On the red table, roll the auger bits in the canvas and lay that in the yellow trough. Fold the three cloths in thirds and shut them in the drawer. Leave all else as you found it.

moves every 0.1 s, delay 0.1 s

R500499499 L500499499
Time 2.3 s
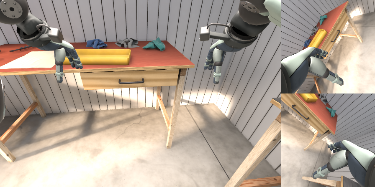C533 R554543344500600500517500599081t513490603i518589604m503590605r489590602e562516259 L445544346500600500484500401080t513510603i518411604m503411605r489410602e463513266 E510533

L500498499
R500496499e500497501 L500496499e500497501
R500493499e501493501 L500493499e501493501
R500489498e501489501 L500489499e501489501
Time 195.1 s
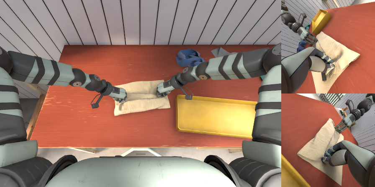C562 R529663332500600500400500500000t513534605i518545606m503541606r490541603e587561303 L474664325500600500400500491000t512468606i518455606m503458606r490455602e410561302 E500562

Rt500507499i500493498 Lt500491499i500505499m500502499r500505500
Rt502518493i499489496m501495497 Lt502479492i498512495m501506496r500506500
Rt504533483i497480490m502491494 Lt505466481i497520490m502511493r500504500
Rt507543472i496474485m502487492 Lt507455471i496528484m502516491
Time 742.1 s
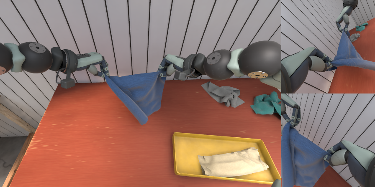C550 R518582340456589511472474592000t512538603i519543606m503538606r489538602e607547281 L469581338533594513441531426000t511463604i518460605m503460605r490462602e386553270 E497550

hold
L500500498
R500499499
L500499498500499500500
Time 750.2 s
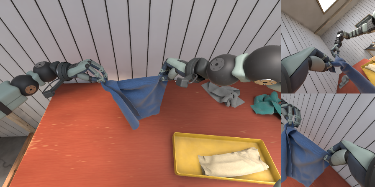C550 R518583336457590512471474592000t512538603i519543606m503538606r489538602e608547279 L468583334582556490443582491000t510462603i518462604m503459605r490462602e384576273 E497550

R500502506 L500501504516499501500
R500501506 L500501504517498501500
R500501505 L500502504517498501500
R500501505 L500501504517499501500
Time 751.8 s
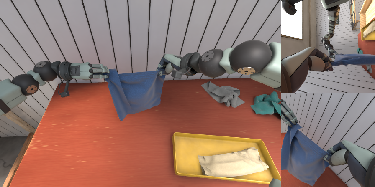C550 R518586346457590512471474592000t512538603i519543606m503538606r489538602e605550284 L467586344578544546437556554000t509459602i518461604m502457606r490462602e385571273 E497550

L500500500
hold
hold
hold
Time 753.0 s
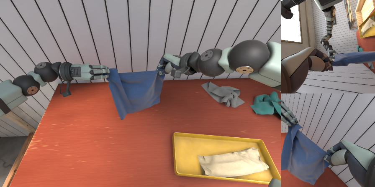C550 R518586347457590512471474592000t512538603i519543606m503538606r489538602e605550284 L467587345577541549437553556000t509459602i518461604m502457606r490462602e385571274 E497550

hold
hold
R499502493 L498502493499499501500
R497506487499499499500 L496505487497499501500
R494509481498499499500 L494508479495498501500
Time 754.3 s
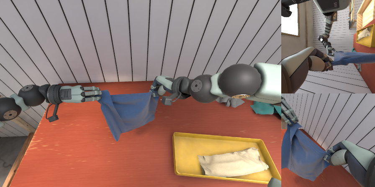C550 R511598327460591504470483594000t512538603i519543606m503538606r489538602e602548286 L460598324570554547429559539000t509459602i518461604m502457606r490462602e375573252 E497550

R495524491497500498500 L495523494494496503500
R497526502 L498526504494496503500
R499526510498500498500 L500526511495497503500
R500525513 L501525514495497503500
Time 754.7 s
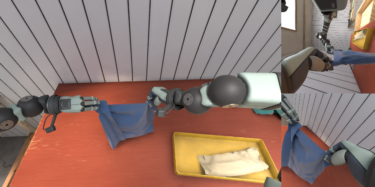C550 R509608325462592500470487595000t512538603i519543606m503538606r489538602e599552291 L458608323566560545425559531000t509460602i518461604m502457606r490462602e375574253 E497550

R500525513499500499500 L501524514496497503500
R500525513499500499500 L500523513496497502500t509468477
R500524514499500498500 L500523513496497502500
R500524514499500498500 L500523514496497503500
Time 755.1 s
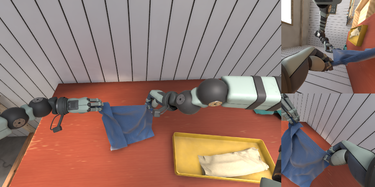C550 R508619331464593499470490595000t512538603i519543606m503538606r489538602e597558295 L458618329562565544422558524000t509460602i518461604m502457606r490462602e377575259 E497550

R500523515 L501523515496497503500
R500523516499500499500e494518508 L501523516496497503500e510510517
R500523516499500498500e493517509 L501522516496497502500e509510519
R500522516500500498500 L500522516496498502500e510510518
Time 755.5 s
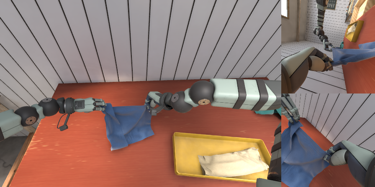C550 R508629338466594497469492595000t512538603i519543606m503538606r489538602e595564298 L458628336558570542419556518000t509460602i518461604m502457606r490462602e381578266 E497550

R500522517500500498500 L500522517495498503500e512509520
R500522517500501498500 L500522517495497503500e513509520
R499522517499501498500 L500521518496497502500
R500522517499500498500 L500522517496497502500
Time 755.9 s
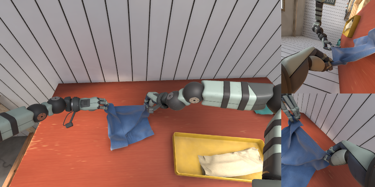C550 R508638345469595497470493595000t512538603i519543606m503538606r489538602e591569301 L457638343554575539417554511000t509460602i518461604m502457606r490462602e386582274 E497550

R499521517500500498500 L500521517496497503500
R500522516500500498500 L500521517495497503500
R500522517 L500521517495497503500
R500522517499500498500 L500521517495497503500
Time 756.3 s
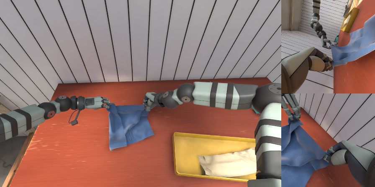C550 R507648352471596496469495595000t512538603i519543606m503538606r489538602e586574304 L457648350550579536415552505000t509460602i518461604m502457606r490462602e392586281 E497550

R500521518 L501521518495497503500
R499519519499500498500 L501521519495496504500
R499519519499500498500 L500520519494496504500
R499517518499500497500 L500518517494496504500
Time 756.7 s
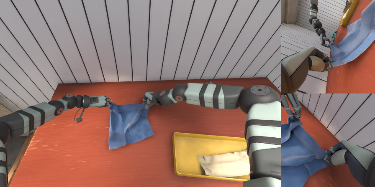C550 R507657360474596494469498595000t512538603i519543606m503538606r489538602e579578307 L457657358545584532412548497000t509460602i518461604m502457607r490462602e399591287 E497550

R500516516 L500516515495497504500
R500511513500501499500 L500512512496497503500
R500507509500501499500 L500508508497498502500
R500503504 L501504503
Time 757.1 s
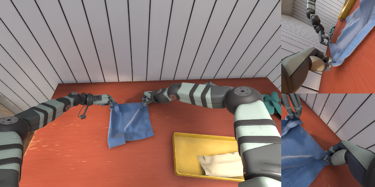C550 R507663367476597493470500595000t512538603i519543606m503538606r489538602e573581308 L457663364540588528411544490000t509460602i518461604m502457607r490462602e406595291 E497550

L500500500500499501500
hold
hold
hold
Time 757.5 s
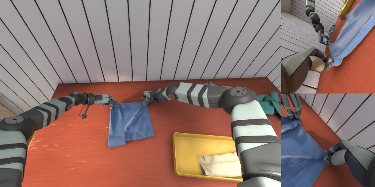C550 R506664368477597493470500595000t512538603i519543606m503538606r489538602e573582309 L456664365539588528410543489000t509460602i518461604m502457607r490462602e407595291 E497550

L501499499
hold
hold
R501499499
R502499499
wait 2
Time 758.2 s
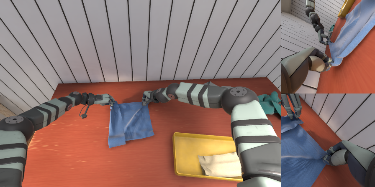C550 R507664368477597493470500595000t512538603i519543606m503538606r489538602e573582309 L457664365539588528410543489000t509460602i518461604m502457607r490462602e407595291 E497550

hold
Lt508471481i496519488m502512492r500498500
Lt505490494i499504497m501500497r500493500
L499499499499500501500t504513501i500484502m501487499r498481501
L499498499499500502500t503523502i501480501m500484499r499480500
Lt504527503i500479501m500486499r500485500
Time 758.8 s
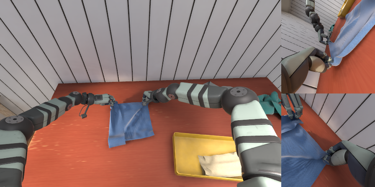C550 R507664368477597493470500595000t512538603i519543606m503538606r489538602e573582309 L456664365538589527410542488007t511468603i519450605m503447606r488447603e407594292 E497550

L500497498500500501500i498486499m500491499r501492499
L500498498500500501500t501506501i498495500m500497500
Lt500499500
Li500502500
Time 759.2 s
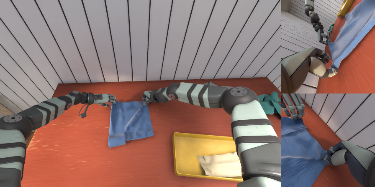C550 R507664368477597493470500595000t512538603i519543606m503538606r489538602e573582309 L456664365536589527409541488033t513484605i517438605m503439605r489439602e407593292 E497550

hold
hold
L498497498500499501500
L494495497499498502500
L490493496498497502500
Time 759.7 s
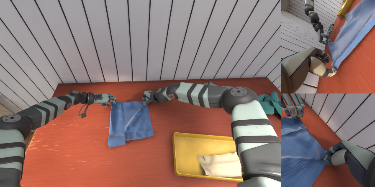C550 R507664368477597493470500595000t512538603i519543606m503538606r489538602e573582309 L455663365535590527409539487030t513482604i517440605m503439605r489439602e405592291 E497550

L489492495497497502500
L490490495497497501500
L491487495498496501500
L493486494498495500500
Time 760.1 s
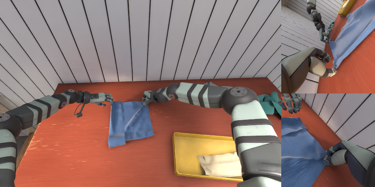C550 R507664368477597493470500595000t512538603i519543606m503538606r489538602e573582309 L450659363532591525409537481030t513482604i517440605m503439605r489439602e401588289 E497550

L494485494499495499500
L495486495499496499500
L496487495499496500500e491496492
Re499506500 L498490496499497500500
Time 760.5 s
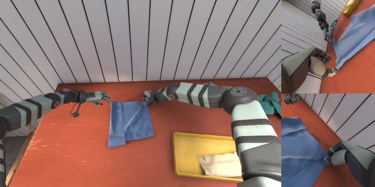C550 R507664368477597493470500595000t512538603i519543606m503538606r489538602e573582309 L448654362531592525411537474030t513482604i517440605m503439605r489439602e396584285 E497550

L498493497499498500500
hold
hold
hold
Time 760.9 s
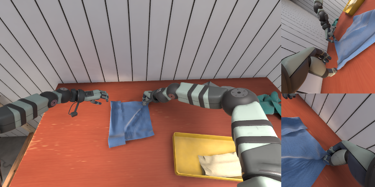C550 R507663368477597493470500595000t512538603i519543606m503538606r489538602e573583308 L447652361531592525411537472030t513482604i517440605m503439605r489439602e395583284 E497550

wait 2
L504500500499501501500t500504500i500496500m500496500r500496500
L509501501498502503500
L514501503498503505500
L517502504498504506500
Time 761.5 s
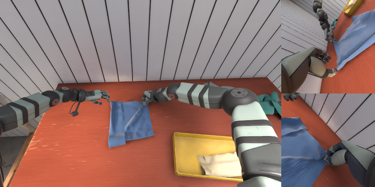C550 R507663368477597493470500595000t512538603i519543606m503538606r489538602e574583309 L449653362529593523410534473036t513485604i517436605m503436605r489436602e398582287 E497550

L518503504497505507500
L518504504497505507500
L518503504497505507500
L518503504497505507500
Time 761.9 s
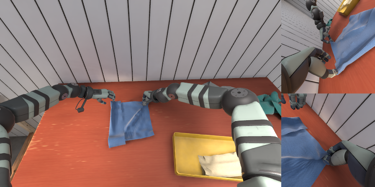C550 R507663368477597493470500595000t512538603i519543606m503538606r489538602e573583308 L456655364521596517405525479038t513486604i517436605m503435605r489435602e406580294 E497550

L517504504497505507500
L517506504497504507500
L516508503497504507500
L514510503498504507500
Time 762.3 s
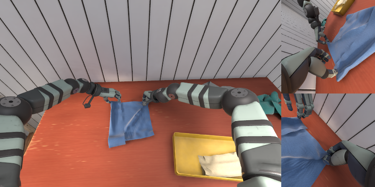C550 R507663368477597493470500595000t512538603i519543606m503538606r489538602e573583308 L463657366513599511402514484038t513486604i517436605m503435605r489435602e416579299 E497550

L511513502498503506500
L508515501498502506500
L506515500499501505500
L505513500499501504500
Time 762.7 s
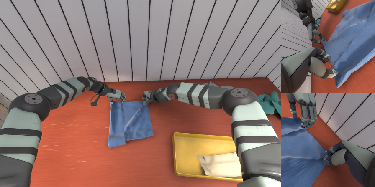C550 R507663368477597493470500595000t512538603i519543606m503538606r489538602e573583308 L466663367504600508401505488038t513486604i517436605m503435605r489435602e425582303 E497550

L504509499499500503500
L503506499499500503500
L502503498
hold
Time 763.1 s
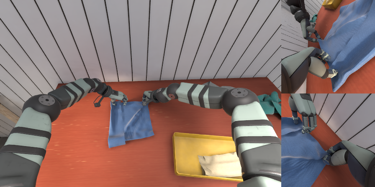C550 R507663368477597493470500595000t512538603i519543606m503538606r489538602e573583308 L468667368500600506401501488038t513486604i517436605m503435605r489435602e429584303 E497550

hold
hold
hold
L499499499t500498500i500501500m500502500r500502500
L497500499t500494500i500504500m500505500r500505500
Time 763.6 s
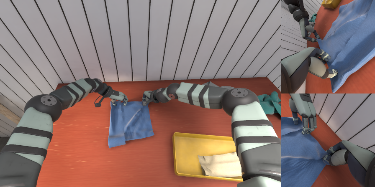C550 R507663368477597493470500595000t512538603i519543606m503538606r489538602e573583308 L468667368500600506401501488037t513486604i517436605m503435605r489436602e429584303 E497550

L497500498
L497499497i500504500m500505500r500505500
L497499497501501500500t500496500i500504500m500505500r500505500
L496499498m500505500r500505500
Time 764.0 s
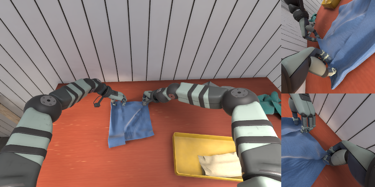C550 R507663368477597493470500595000t512538603i519543606m503538606r489538602e573583308 L466667368500600507401501489026t513480604i517441605m503441605r489442602e429584303 E497550

L496499498t500497500i500504500m500505500r500505500
L496499499t500497500i500504500m500505500r500505500
L497499498t500496500m500505500r500505500
L497500498i500504500m500506500r500505500
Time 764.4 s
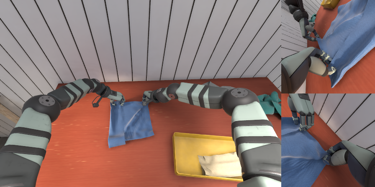C550 R507663368477597493470500595000t512538603i519543606m503538606r489538602e573583308 L465668368500600507401501489017t513476604i517445605m503448605r489448602e428584303 E497550

L497499498t500496500i500504500m500506500r500505500
L497499498t500496500m500506500r500505500
L497499498t500496500i500504500m500506500r500505500
L497500498t500496500i500504500m500506499r500505500
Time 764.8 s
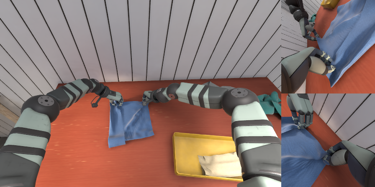C550 R507663368477597493470500595000t512538603i519543606m503538606r489538602e573583308 L464667368500600507401501489008t513472604i517448605m503454606r489454602e427584303 E497550

Lt500495500i500505500m500506499r500505500
Lt500495500i500505500m501507499r500505500
Lt500494500i500506500r500505500
Lt500497499i500508499
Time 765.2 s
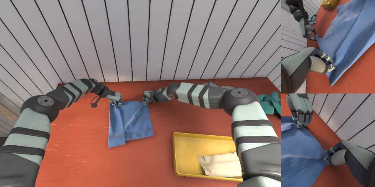C550 R507663368477597493470500595000t512538603i519543606m503538606r489538602e573583309 L463667368500600507401501489005t513472606i518451606m503457607r489460602e427584303 E497550

Li500509499m500503499
Li500509498m500503498
Lt500495499m500504498
Lt501481493i499509496m501508495
